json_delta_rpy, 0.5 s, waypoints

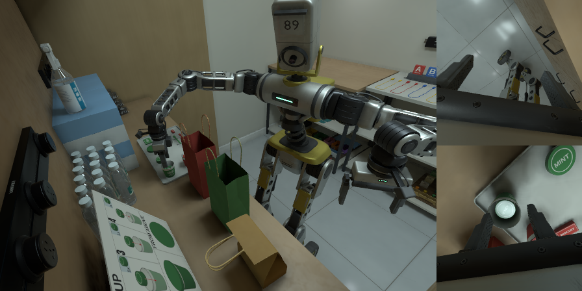R 525 -299 981, 0 0 -100, -59 -81 0, 57. L 291 396 1072, 0 0 -100, 50 -87 0, 110. Base. Camera 818 458 1574, -50 -65 -57, -74 66 -9

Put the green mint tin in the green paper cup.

{"right": {"position": {"x": -18.1, "y": -109.6, "z": -0.1}, "rotation": {"roll": 0.4, "pitch": 0.3, "yaw": -18.3}, "grip": 0.54}, "left": {"position": {"x": -0.2, "y": -0.3, "z": 0.3}}}
